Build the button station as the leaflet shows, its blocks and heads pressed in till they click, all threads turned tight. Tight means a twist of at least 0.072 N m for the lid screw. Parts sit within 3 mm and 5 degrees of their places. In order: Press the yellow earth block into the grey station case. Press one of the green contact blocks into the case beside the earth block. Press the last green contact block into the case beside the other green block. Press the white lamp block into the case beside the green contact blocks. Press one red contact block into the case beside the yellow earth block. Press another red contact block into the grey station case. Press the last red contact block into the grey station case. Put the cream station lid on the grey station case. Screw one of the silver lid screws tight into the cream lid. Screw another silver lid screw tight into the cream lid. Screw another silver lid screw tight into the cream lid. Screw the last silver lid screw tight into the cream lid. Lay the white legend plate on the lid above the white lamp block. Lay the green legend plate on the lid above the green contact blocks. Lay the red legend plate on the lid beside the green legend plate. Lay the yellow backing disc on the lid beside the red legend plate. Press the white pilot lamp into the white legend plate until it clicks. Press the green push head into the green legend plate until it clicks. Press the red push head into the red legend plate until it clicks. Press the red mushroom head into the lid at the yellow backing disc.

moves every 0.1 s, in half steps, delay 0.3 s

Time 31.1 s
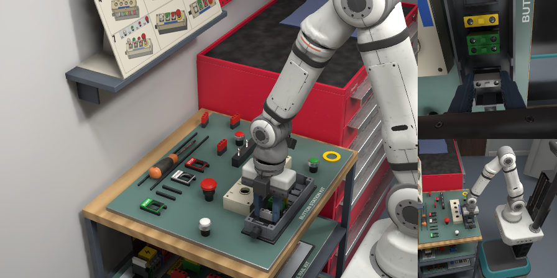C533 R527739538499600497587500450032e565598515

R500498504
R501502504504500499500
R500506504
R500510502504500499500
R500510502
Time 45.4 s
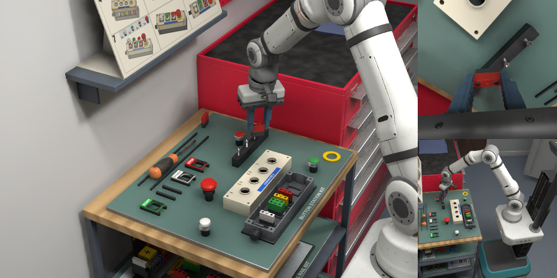C533 R527729608495600508402497480032e567608542

R543502398492552499500
R542506400492550499500
R539516410494546499500
R531528425494540499500
R520536454496524498500
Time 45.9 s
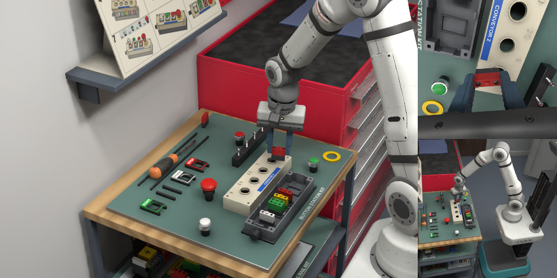C533 R539729581499600503404498528032e574599527

R508534481498510498500
R501522494
hold
hold
hold
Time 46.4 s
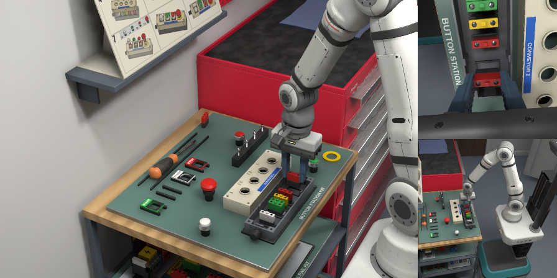C533 R545737568501600500414500551032e573599527

R500506502
R500512504498500502500
R498514504
R498514502
R500516500
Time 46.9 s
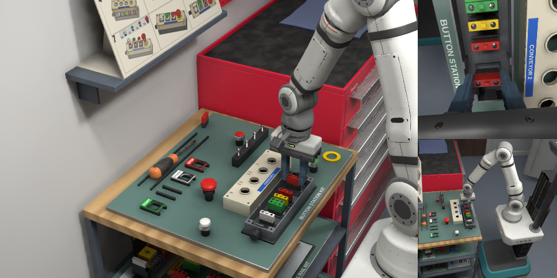C533 R544738568500600500414500551032e572600528

R500516500
R500520500
R500526502
R500528502
R500526502
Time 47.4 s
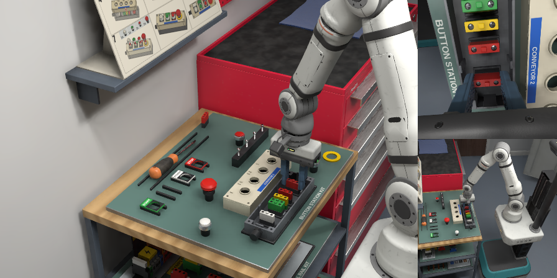C533 R544741568500600499414501551032e571601530

R500510502
R500496500
R502492500
hold
hold
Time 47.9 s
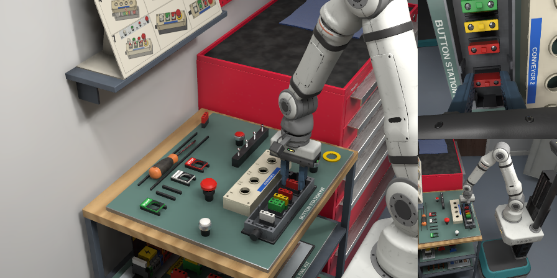C533 R544741568500600500414500551032e571601530

R500496502500500500500
hold
hold
R500498502
R500502502500500500510
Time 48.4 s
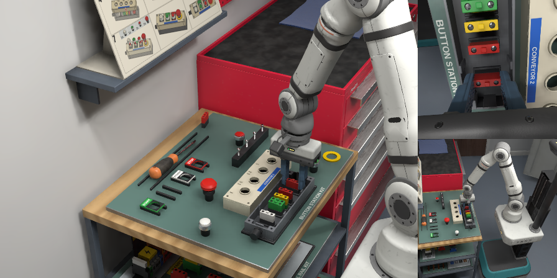C533 R544740568500600500414500551032e571601530

R500502502500500500506
hold
hold
R500496500
R500474500
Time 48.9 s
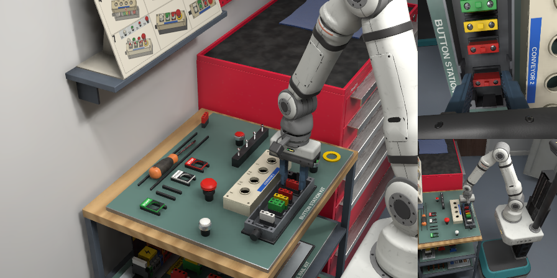C533 R544741568500600500414500551038e571601530

R500452502500502502506
R487446521501510504500
R470456545503522506500
R453478571505534511500
R443496588506544515500
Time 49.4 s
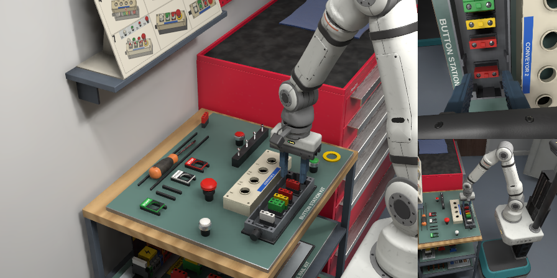C533 R543733570498600500415498553043e575598525

R438506597506548517500
R436508597506548517500
R436506597504548519500
R436506597504548521500
R435506599502546520500
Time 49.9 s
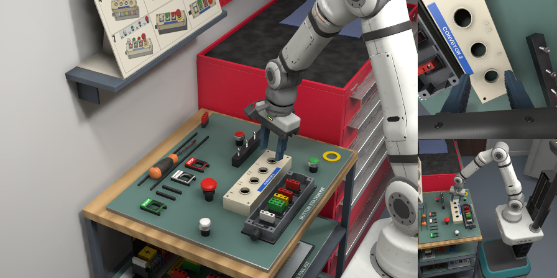C533 R528731592488599508443487581044e570604535

R436506597500546520500
R438506597499546522500
R438506597499546524500
R438506597497546524500
R436506597497544524500
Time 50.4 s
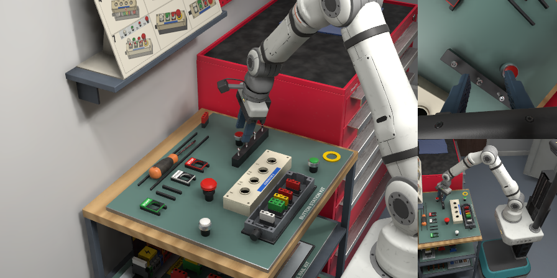C533 R511733618475596516485480597044e562615549

R436506595495544526500
R441504589495540526500
R455502569496530520500
R470502545498520514500
R485500520499510506500
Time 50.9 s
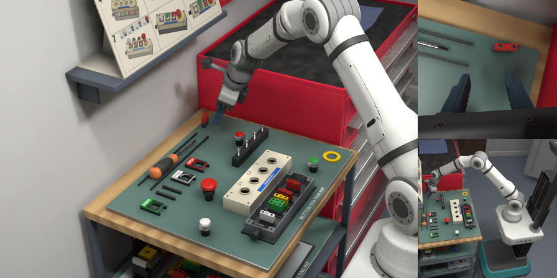C533 R494734644463590524529486595044e556630563

R497500506500504502500
R500498500
hold
hold
hold
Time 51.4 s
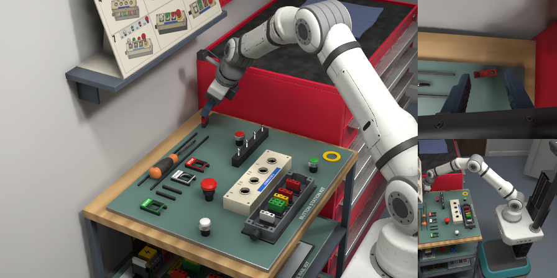C533 R490735650461588526539490592044e554635565

R498506500491496495500
R498512500483494490500
R498518502481494488500
R498520500483494488500
R498524498
R500528500496498498460
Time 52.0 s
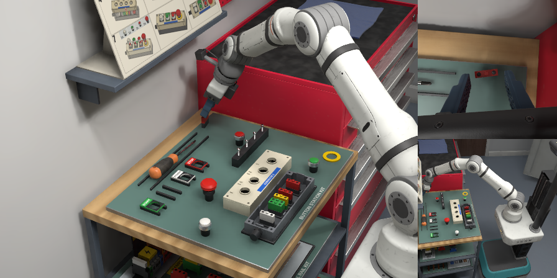C533 R490736650464592518536495593044e553640568

R500518500498500500460
R500506500500500500460
hold
R500498498500500502465
hold
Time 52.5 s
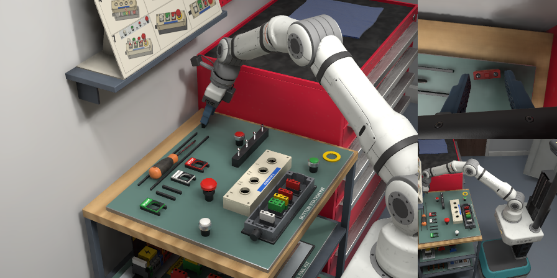C533 R490742650468594511533500594039e551646571

R502496500502500500500
R502482500506500501500
R502466498509502505500
R506452487519500510500
R515442476527494513500
